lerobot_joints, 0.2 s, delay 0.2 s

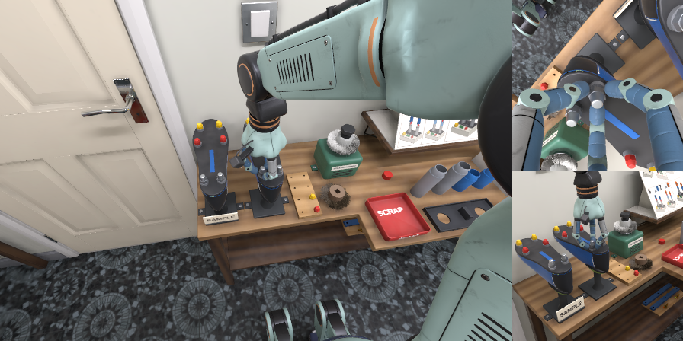R joints -18 5 106 -4 59 5, 397 126 202, 0 0 -100, 97 25 0, 20, tips 0 -19 147, 16 8 146, -15 8 147. Torso joints 164. Base. Head -9 52. Camera 55 198 647, 61 -10 -79, -16 -99 0
{"j1.pos": -18.1, "j2.pos": 4.9, "j3.pos": 105.6, "j4.pos": -4.2, "j5.pos": 58.8, "j6.pos": 5.4, "grip.pos": 14, "thumb_x.pos": 0.0, "thumb_y.pos": -18.7, "thumb_z.pos": 146.7, "index_x.pos": 16.2, "index_y.pos": 8.4, "index_z.pos": 146.4, "middle_x.pos": -15.5, "middle_y.pos": 8.5, "middle_z.pos": 147.0, "t1.pos": 163.6, "forward.pos": 0.0, "left.pos": 0.0, "turn_left.pos": 0.0, "pan.pos": -9.2, "tilt.pos": 52.0}

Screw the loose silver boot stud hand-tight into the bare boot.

{"j1.pos": -18.3, "j2.pos": 5.0, "j3.pos": 105.3, "j4.pos": -4.4, "j5.pos": 59.3, "j6.pos": -47.2, "grip.pos": 16, "thumb_x.pos": 0.0, "thumb_y.pos": -19.4, "thumb_z.pos": 146.7, "index_x.pos": 17.2, "index_y.pos": 8.8, "index_z.pos": 146.5, "middle_x.pos": -16.7, "middle_y.pos": 10.0, "middle_z.pos": 146.9, "t1.pos": 163.6, "forward.pos": 0.1, "left.pos": -0.1, "turn_left.pos": 0.0, "pan.pos": -9.2, "tilt.pos": 52.0}
